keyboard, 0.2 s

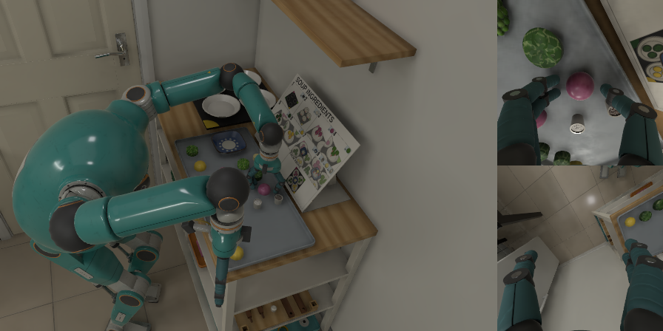R 1 727 455, 0 100 0, 10 0 100, 126, tips 0 -75 146, 12 74 147, -12 74 147. L 126 1015 954, 1 100 0, 95 -1 -33, 60, tips 0 39 146, 12 -38 147, -12 -38 147. Base. Camera 1039, 5 69 72, 100 -7 0

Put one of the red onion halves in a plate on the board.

L> x23 thumb 0 -10 0 index 0 10 0 middle 0 10 0
